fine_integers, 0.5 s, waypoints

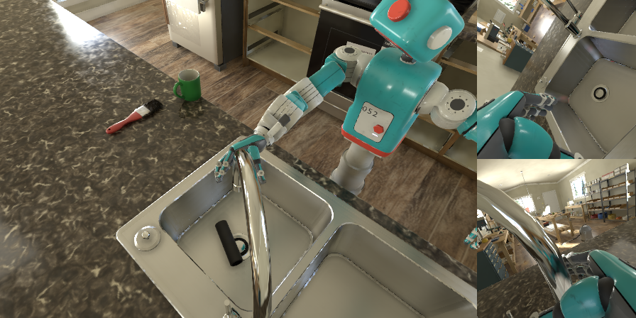R 591 -66 460, 72 61 -33, 66 -75 6, 63, tips 10 -8 81, 14 69 82, 3 70 83, -8 70 80, -19 69 68. L 323 300 374, 0 0 -100, -100 0 0, 63, tips 10 8 81, 14 -69 82, 3 -70 83, -8 -70 80, -19 -69 68. Camera 811 129 869, -47 -43 -77, -68 73 1
59111,-6628,46031,-21377,-8588,-15469,6340,985,-772,8129,1393,6947,8209,261,6987,8271,-828,7010,8027,-1857,6866,6760,32262,29963,37393,22200,-22199,-20,6340,993,757,8135,1394,-6941,8211,264,-6973,8271,-830,-7025,8021,-1858,-6864,6762

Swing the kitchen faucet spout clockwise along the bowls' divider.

54122,-790,45824,-21694,-8697,-15959,6340,982,-761,8133,1394,6941,8212,259,6984,8273,-829,7005,8029,-1858,6863,6762,32235,29966,37397,22213,-22207,-14,6340,993,757,8135,1394,-6941,8211,264,-6972,8271,-830,-7025,8021,-1858,-6864,6762
